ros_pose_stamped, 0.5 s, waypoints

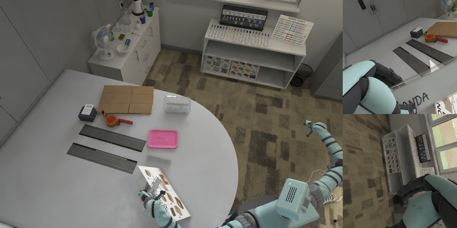R 475 -642 1203, -4 -37 -93, 99 -13 1, 64, tips 13 1 105, 18 77 106, 4 77 106. L 318 683 1467, 28 -30 -91, -69 -72 2, 30, tips 13 -18 104, 18 -58 105, 3 -61 105. Base. Camera -68 658 2758, 55 -17 -82, -32 -95 -2
right_pose: {position: {x: 0.4752, y: -0.6425, z: 1.2026}, orientation: {x: 0.739, y: 0.646, z: -0.142, w: 0.128}}
right_gripper: {position: 0.0636}
right_thumb: {thumb_x: 0.0129, thumb_y: 0.0012, thumb_z: 0.1046}
right_index: {index_x: 0.0176, index_y: 0.0774, index_z: 0.1056}
right_middle: {middle_x: 0.0038, middle_y: 0.0774, middle_z: 0.1055}
left_pose: {position: {x: 0.3177, y: 0.6826, z: 1.4672}, orientation: {x: 0.908, y: -0.361, z: 0.192, w: 0.088}}
left_gripper: {position: 0.0295}
left_thumb: {thumb_x: 0.0126, thumb_y: -0.0175, thumb_z: 0.1044}
left_index: {index_x: 0.0179, index_y: -0.0581, index_z: 0.1052}
left_middle: {middle_x: 0.0034, middle_y: -0.0611, middle_z: 0.1053}
base: {forward: 0.0000, left: 0.0000, turn_left: 0.000}

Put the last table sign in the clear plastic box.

right_pose: {position: {x: 0.4759, y: -0.6406, z: 1.2026}, orientation: {x: 0.738, y: 0.647, z: -0.143, w: 0.127}}
right_gripper: {position: 0.0631}
right_index: {index_x: 0.0176, index_y: 0.0776, index_z: 0.1056}
right_middle: {middle_x: 0.0038, middle_y: 0.0776, middle_z: 0.1055}
left_pose: {position: {x: 0.3165, y: 0.6851, z: 1.4672}, orientation: {x: 0.909, y: -0.361, z: 0.191, w: 0.088}}
left_gripper: {position: 0.0146}
left_thumb: {thumb_x: 0.0139, thumb_y: -0.0316, thumb_z: 0.1013}
left_index: {index_x: 0.0175, index_y: -0.0498, index_z: 0.1033}
left_middle: {middle_x: 0.0036, middle_y: -0.0557, middle_z: 0.1034}
base: {forward: 0.0385, left: -0.0710, turn_left: 0.232}
